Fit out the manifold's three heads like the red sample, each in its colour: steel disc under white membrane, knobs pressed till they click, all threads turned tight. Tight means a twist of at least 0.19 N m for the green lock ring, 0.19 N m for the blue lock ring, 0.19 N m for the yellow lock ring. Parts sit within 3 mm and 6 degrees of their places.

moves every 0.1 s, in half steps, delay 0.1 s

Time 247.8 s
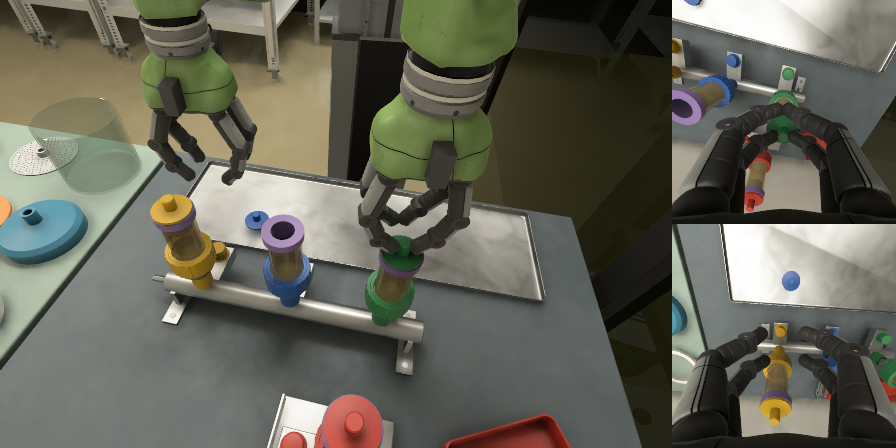C549 R464580344499600499599500490034t519475647i518525647m482525646r482475646e479536415 L521570311501600499600499500000t519505646i518492646m482486646r482512647e553520380

R529594586
R525584575
R519568559
R513544535
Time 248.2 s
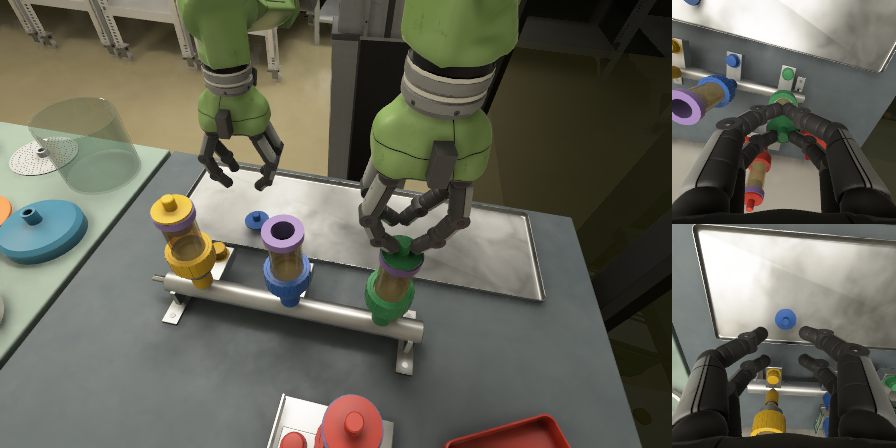C549 R469598360499600499600500490034t519475647i518525647m482525646r482475646e483549434 L521570311501600499600499500000t519505646i518492646m482486646r482512647e553520380

R507524516
R503508505
hold
hold
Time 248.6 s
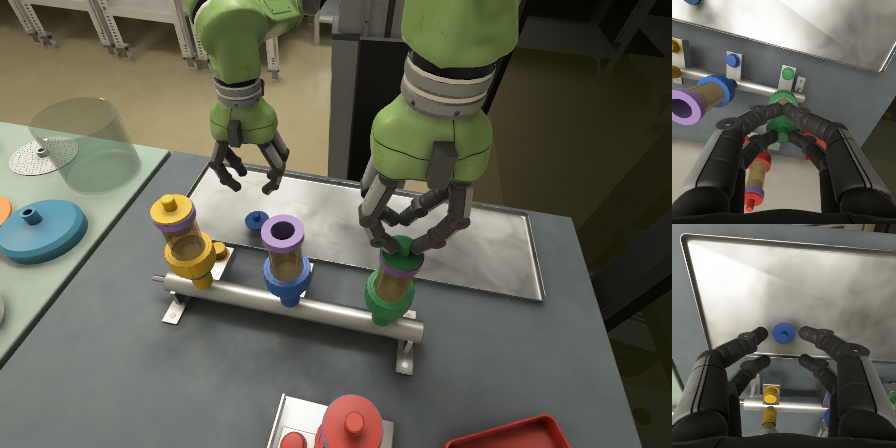C549 R470603364500600499599500490034t519475647i518525647m482525646r482475646e484552439 L521570310501600499600499500000t519505646i518492646m482486646r482512647e553520380

hold
R502524502t500505500i500494500m500496500r500505500 Lt500501499i500501499m500503499r500497498
R502552502 L502498502500502500500t500515501i500488501m500492500r500509500
R502570502t500505500i500494500m500496500 L502498502t500529501i500474501m500480500r500521500
R500570502t500505500i500494500m500496500r500505500 Lt500531501i500470501m500477501r500525501
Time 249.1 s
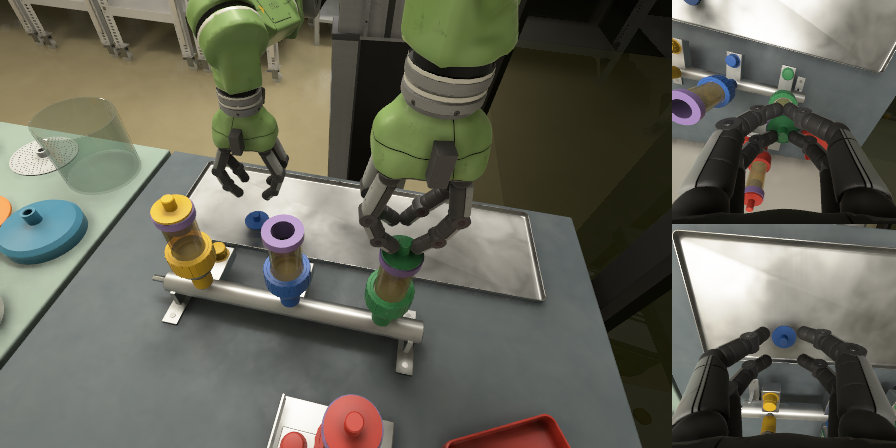C549 R470608364500600500600500490027t519478647i518521647m482523646r482478646e484554439 L521570311501600499600499500002t519508646i518490646m482485646r482513646e553520380

R500554502t500505500i500494500m500496500r500504500 Li500478500m500482500r500519500
R502530502t500505500i500494500m500496500r500505500 L504494503i500489499
R502510502t500505500i500494500m500496500r500505500 L503486505
Rt500505500i500494500m500496500r500505500 L503476505i500499500
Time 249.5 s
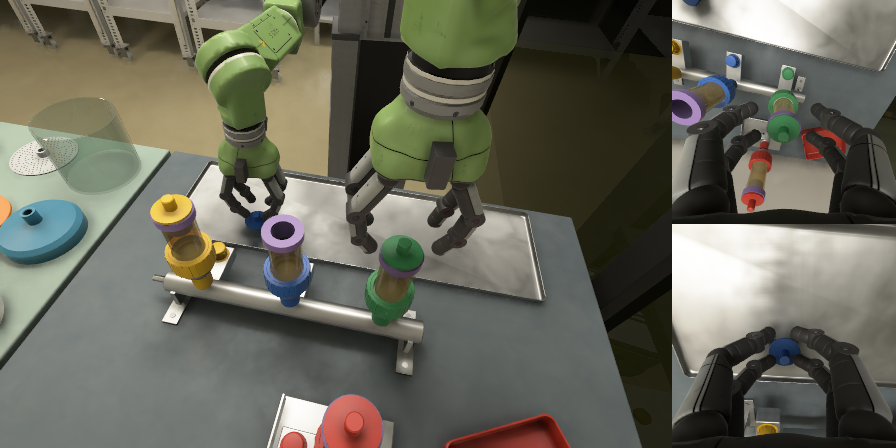C549 R470620364500600500600500490015t519484647i518515647m482518646r482483646e484558440 L521570310501600499600499499060t519538647i518462647m482463647r482537647e553520380

Rt500505500i500494500m500496500r500505500 L504470503t500499500i500501500
Rt500505500i500494499m500496500r500505500 L504470503i500501500
Rt500505500i500494499m500496500r500505500 L511478508
Rt500505500m500501500r500499500 L520488514
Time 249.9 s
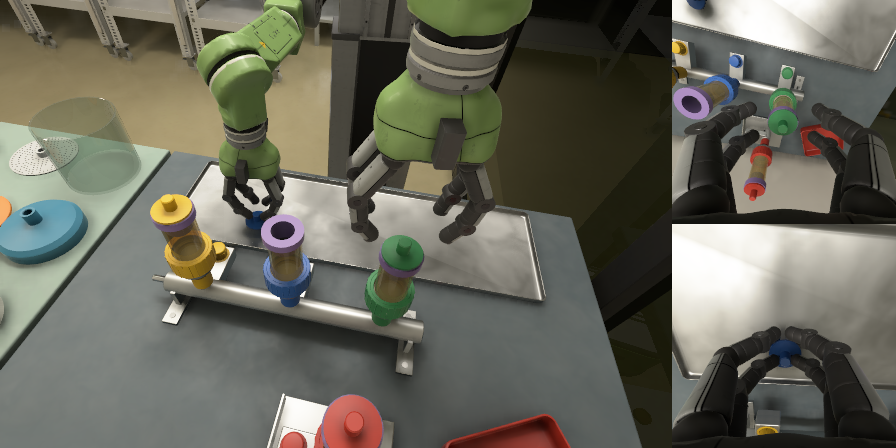C549 R470620364500600500600500490000t519491647i518507647m482515647r482488647e484558440 L521564311501600499600499500060t519538647i518462647m482462646r482538647e553517380

Rt500502499i500497499m500496499r500504498 L539500528
Rt500505497i500492496m500491496r500510496 L555508538
Rt500502498i500495498m500494498r500506498 L568516547
R504494503i500496498 L572522549
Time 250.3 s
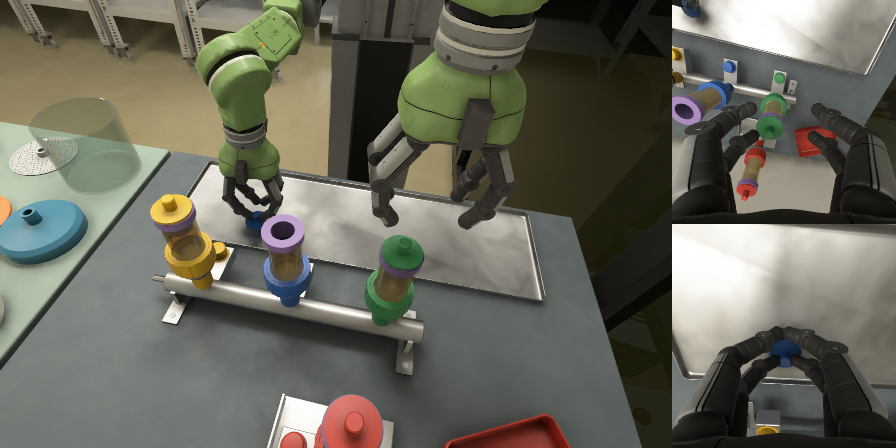C549 R470620364500600500600500490000t519493647i518506646m482515647r482488647e484558440 L528564315500600499600500500060t519538647i518462647m482462646r482538647e557522385

R502476502 L573528550
R502454500 L572532549
R504430491 L572536549
R510412480 L571538551
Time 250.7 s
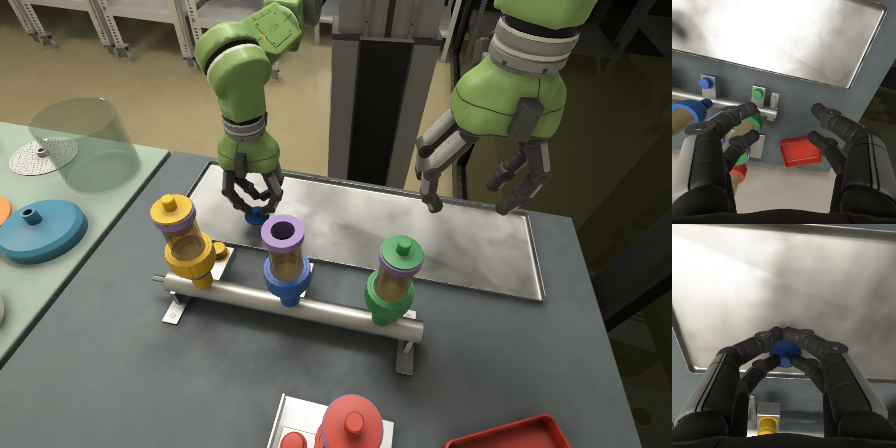C549 R470614364500600499599500490000t519492646i518505646m482514646r482489647e484556439 L544571326500600499600500499060t519538647i518462647m482462646r482538647e569533399

R519396457 L572540549
R529390439 L572540549
R534388425e498468451 L572542547e534526554
R535392419 L572540547
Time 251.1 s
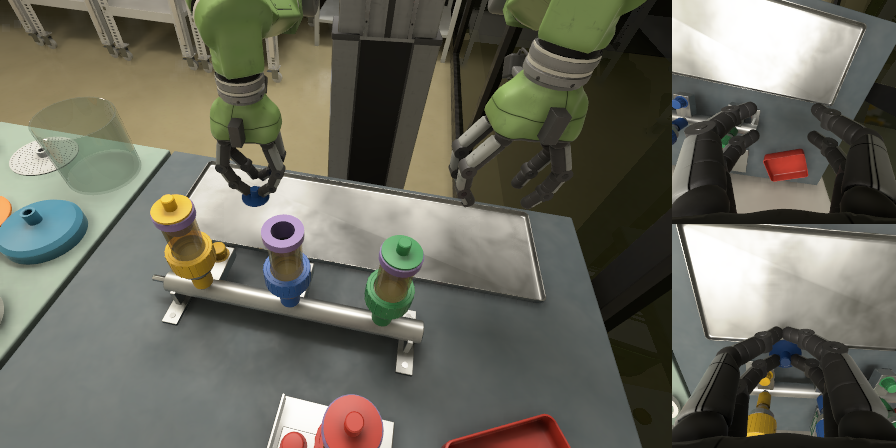C549 R473595355499600499599500490000t519492646i518505646m482514646r482489647e483549431 L557578335500600499600500500060t519538647i518462647m482462646r482538647e574539407

R536396415 L572538549502498500500
R535400417 L570534549
R535414419 L566532548
R535430421 L558528545500500498500
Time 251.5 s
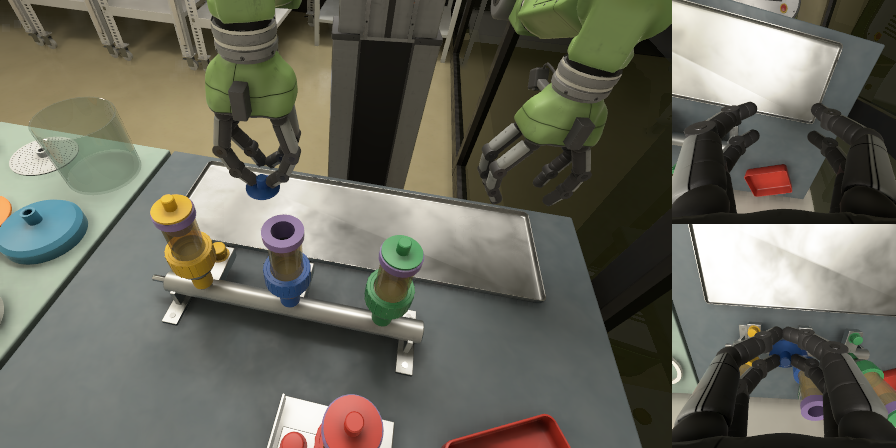C549 R482572336499600500600501490000t519492646i518505646m482514646r482489647e485532407 L573587346500600499600500500060t519538647i518462647m482462646r482538647e582546422

R534454425 L544524534
R530476433 L529518520
R521498449 L512510511
R513510468
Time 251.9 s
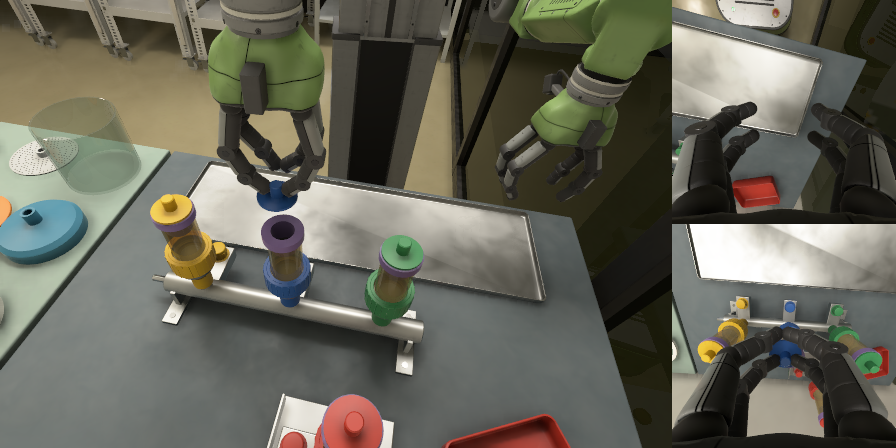C549 R488563322499600500599501490000t519492646i518505646m482514646r482489647e487525395 L581591352500600499600500500060t519538647i518462647m482462646r482538647e584548427

R505516487
R500514500
hold
hold
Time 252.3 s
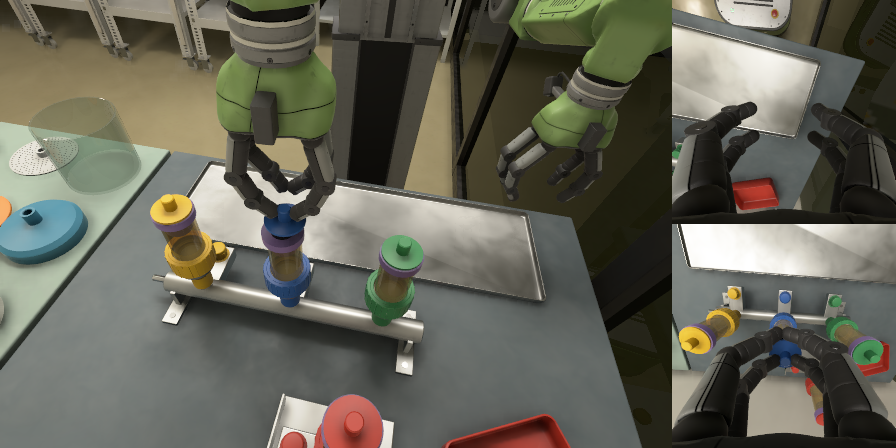C549 R490566317499600500600501490000t519492646i518505646m482514646r482489647e488526391 L581592352500600499600500500060t519538647i518462647m482462646r482538647e584548428

hold
hold
hold
hold
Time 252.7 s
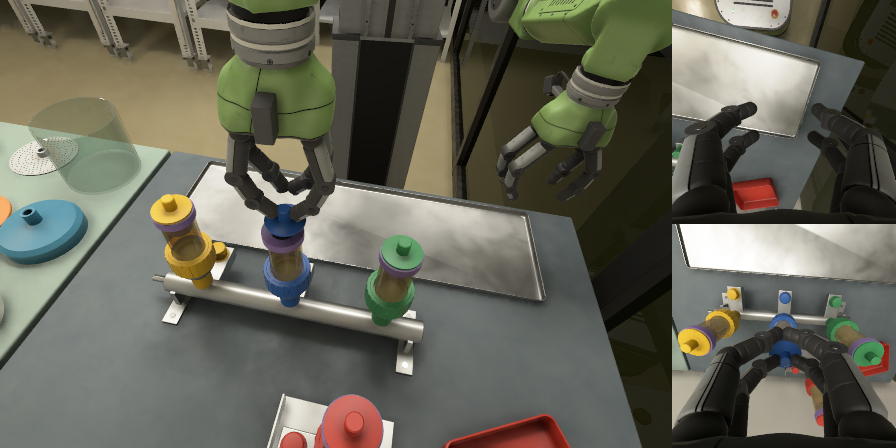C549 R490566317500600500600500490000t519492646i518505646m482514646r482489647e488527391 L581592352500600499600500500060t519538647i518462647m482462646r482538647e584548428

R498500502 L498500502
hold
R497498504
L500498500
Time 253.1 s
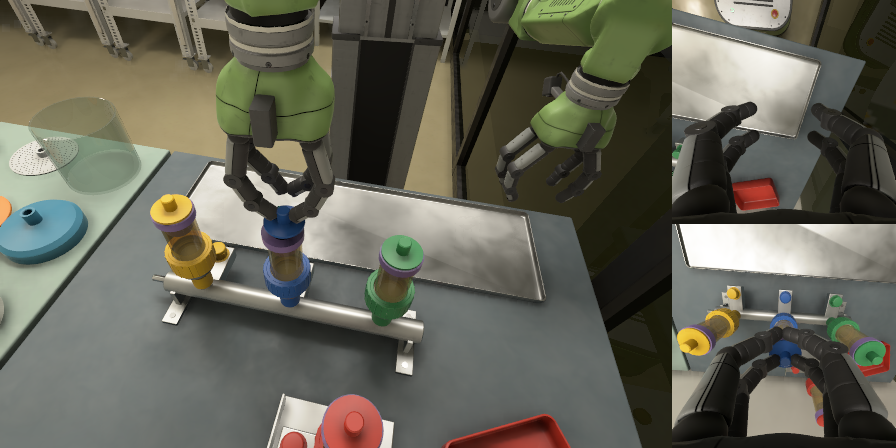C549 R490566317500600500600500490000t519492646i518505646m482514646r482489647e488527391 L581592352500600499600500500060t519538647i518462647m482462646r482538647e584548428

hold
L500498502
R500504502t500502499
R497512504
